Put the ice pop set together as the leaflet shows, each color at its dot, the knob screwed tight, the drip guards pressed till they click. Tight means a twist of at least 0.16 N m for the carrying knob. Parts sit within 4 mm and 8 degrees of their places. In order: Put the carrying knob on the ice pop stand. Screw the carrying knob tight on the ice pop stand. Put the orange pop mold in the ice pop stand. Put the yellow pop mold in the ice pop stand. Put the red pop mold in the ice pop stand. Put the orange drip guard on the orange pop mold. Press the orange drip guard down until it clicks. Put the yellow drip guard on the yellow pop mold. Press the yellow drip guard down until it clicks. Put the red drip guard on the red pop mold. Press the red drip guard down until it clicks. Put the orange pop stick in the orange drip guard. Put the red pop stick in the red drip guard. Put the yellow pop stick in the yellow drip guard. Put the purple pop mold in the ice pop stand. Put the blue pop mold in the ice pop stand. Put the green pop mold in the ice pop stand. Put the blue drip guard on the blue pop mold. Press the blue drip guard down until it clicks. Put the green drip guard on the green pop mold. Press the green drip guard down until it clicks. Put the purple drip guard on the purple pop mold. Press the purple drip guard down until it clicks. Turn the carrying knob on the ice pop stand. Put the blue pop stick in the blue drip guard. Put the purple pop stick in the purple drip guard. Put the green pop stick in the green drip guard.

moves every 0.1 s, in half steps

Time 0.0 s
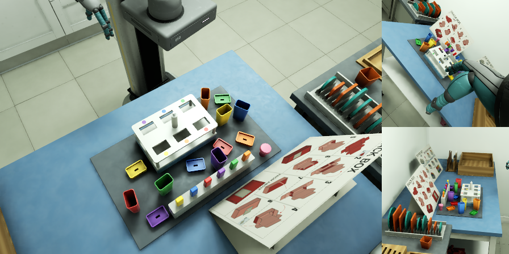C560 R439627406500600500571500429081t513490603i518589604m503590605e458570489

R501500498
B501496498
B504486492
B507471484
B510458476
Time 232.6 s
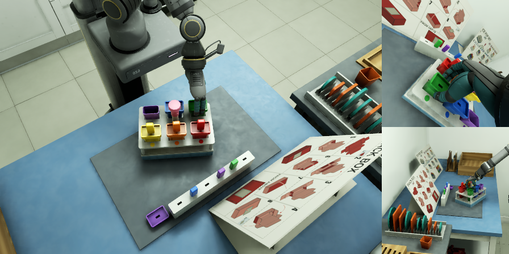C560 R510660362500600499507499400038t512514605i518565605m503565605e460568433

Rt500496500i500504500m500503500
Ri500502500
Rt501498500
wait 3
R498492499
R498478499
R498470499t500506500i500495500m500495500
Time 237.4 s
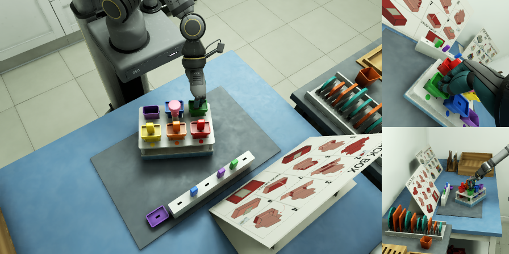C560 R510660362501600500507500400000t511535604i518540605m503542605e460568433

hold
Rt503514495i499493497
Rt504508498i501497499m501498500
Rt504509497i501495498m501497499
R495520496
R496510495t503507498i500495498m500498499
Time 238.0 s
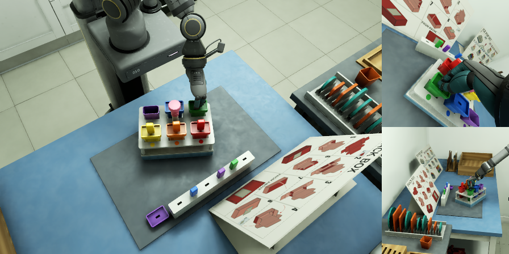C560 R510660362501600500507500400000t511537604i518541605m503541605e460568433

R496494495t503510497i499494498m500497499
R496472495
R497446490t502508497i499495498m501498499
R491420476t502503499i500498499m501499499
R483412453
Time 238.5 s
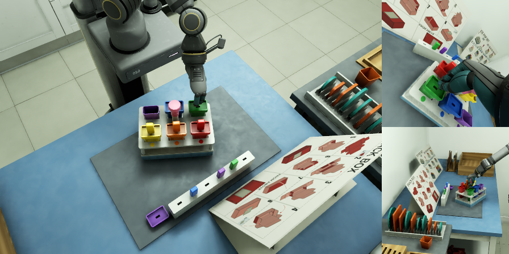C560 R510653361500600500506500400000t511537604i518542605m504542605e457568435

R469432417500494500500t502496501i500505501m500506501
R459460387500488500500t501483501i500517502m499517501
R452496367500478500500t501475500i500522500m500520500
R447522356498472499500t500477499i500522499m500521499
R444538354497466500500
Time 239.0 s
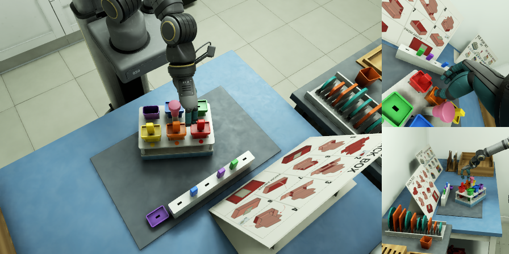C560 R502646341500600501516501401032t513517605i518562606m504561606e460569429

R442546353497464500500
R444552354497464500500
R445556355498464499500
R446562358500464497500
R447568364500464497500
